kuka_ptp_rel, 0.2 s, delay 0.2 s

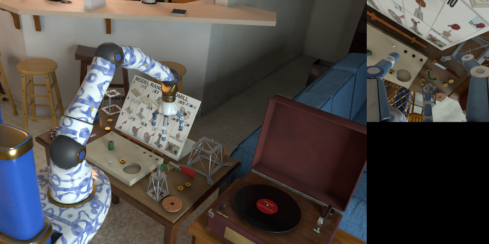R joints -2 38 -22 88 17 57 78, 565 -116 184, 0 1 -100, -23 -97 -1, 126, tips 0 -72 147, 61 35 147, -62 35 147. Torso joints 539. Base. Camera -656 -641 1009, 81 30 -51, 39 -92 8

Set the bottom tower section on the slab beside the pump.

PTP_REL {A1 5.23, A2 4.41, A3 0.16, A4 -9.10, A5 0.44, A6 4.50, A7 -3.13}
